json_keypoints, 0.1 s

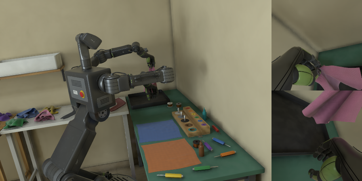R 495 -52 92, 1 -2 -100, 95 32 0, 30, tips 15 24 125, 21 69 125, 4 69 125, -12 70 121, -28 72 109. L 652 54 291, 8 -1 -100, -98 15 -8, 0, tips 17 -50 121, 23 -59 126, 3 -53 126, -13 -49 122, -27 -50 109. Base. Camera -694 -1220 663, 64 71 -29, 71 -69 -12
{"right": {"points": [493.3, -50.2, 212.3, 470.8, -60.1, 92.2, 518.3, -44.2, 92.4], "thumb": [15.1, 24.2, 124.5], "index": [21.0, 69.1, 125.5], "middle": [4.0, 69.5, 125.5], "ring": [-12.4, 69.8, 121.5], "little": [-27.8, 71.8, 108.9]}, "left": {"points": [643.0, 55.6, 410.9, 642.6, 55.6, 290.5, 662.3, 52.5, 292.1], "thumb": [16.7, -50.0, 120.7], "index": [23.4, -58.5, 126.4], "middle": [2.7, -52.9, 125.6], "ring": [-12.7, -48.6, 121.9], "little": [-27.4, -50.3, 109.2]}, "base": [0.0, 0.0, 0.000]}

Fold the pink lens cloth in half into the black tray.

{"right": {"points": [493.4, -49.9, 212.3, 470.7, -59.8, 92.2, 518.4, -43.9, 92.4], "thumb": [15.2, 24.1, 123.7], "index": [21.0, 69.3, 124.9], "middle": [4.1, 69.5, 125.7], "ring": [-12.5, 69.7, 121.5], "little": [-27.7, 71.6, 108.8]}, "left": {"points": [642.8, 55.3, 414.7, 642.5, 55.2, 294.3, 662.2, 52.1, 295.9], "thumb": [20.4, -77.7, 103.4], "index": [19.3, -33.5, 114.8], "middle": [4.4, -42.2, 119.8], "ring": [-12.7, -48.5, 121.9], "little": [-27.3, -50.9, 109.2]}}
